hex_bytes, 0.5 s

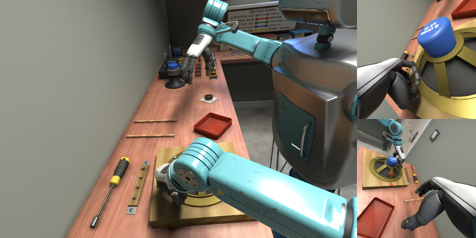R 49 247 673, 0 100 0, -77 0 -64, 81, tips 15 -1 124, 21 94 126, 4 95 126. L -52 434 319, 0 100 0, 72 0 -69, 0, tips 8 -36 105, 27 -57 107, 7 -44 76. Base. Camera 1310, -5 53 85, 100 10 0

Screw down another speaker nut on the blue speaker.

800800800800800800283800800800800800800800800800800800800800800800F3689B81C7FF77A7ED7FC800800800800800800
